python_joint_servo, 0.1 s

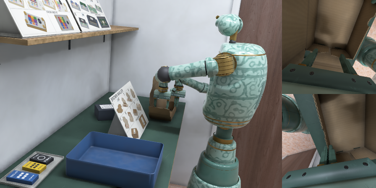R joints 21 23 -33 112 85 -141 -3, 378 -176 887, 2 1 -100, 99 15 3, 3. L joints 78 8 -101 82 102 -90 22, 433 -1 903, 0 1 -100, -99 -15 0, 72. Torso joints 408. Base. Camera -123 1699 1499, 37 -89 -27, -91 -41 8
right.servo_j([0.365, 0.403, -0.574, 1.948, 1.486, -2.468, -0.055])
right.gripper.move(0.003)
left.servo_j([1.356, 0.148, -1.766, 1.427, 1.780, -1.564, 0.384])
left.gripper.move(0.072)
torso.move(0.408)
base.move(0.000, 0.000, 0.000)

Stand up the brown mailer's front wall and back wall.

right.servo_j([0.359, 0.398, -0.574, 1.930, 1.474, -2.455, -0.071])
right.gripper.move(0.000)
left.servo_j([1.345, 0.145, -1.770, 1.417, 1.773, -1.557, 0.376])
torso.move(0.407)
